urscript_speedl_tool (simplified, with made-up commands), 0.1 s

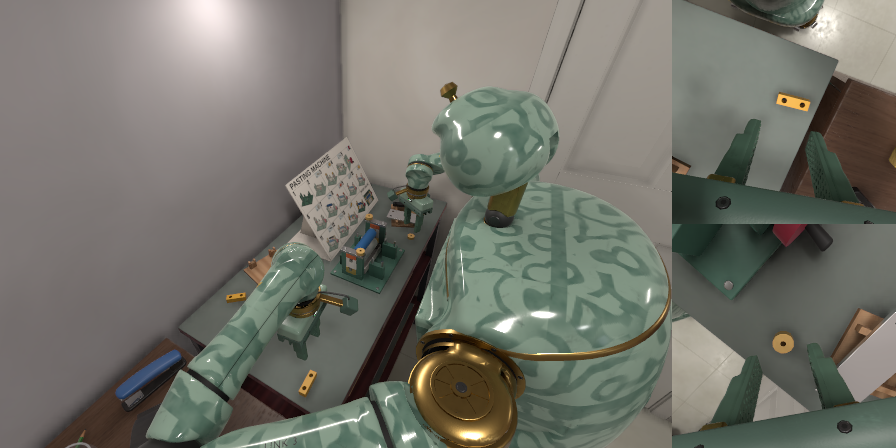R 237 652 838, 0 100 0, -46 0 89, 44. L -73 562 350, 0 100 0, -40 0 -92, 44. Base. Camera 1514, -2 61 79, 100 3 0

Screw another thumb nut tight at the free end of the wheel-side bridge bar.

right: speedl(in_tool([-0.006, -0.001, 0.061, -0.03, -0.05, -0.06]), a=5)
right: rq_move(154)
left: speedl(in_tool([0.000, 0.000, 0.000, 0.00, 0.00, 0.00]), a=5)
left: rq_move(154)
set_base([0.000, 0.000, 0.00])
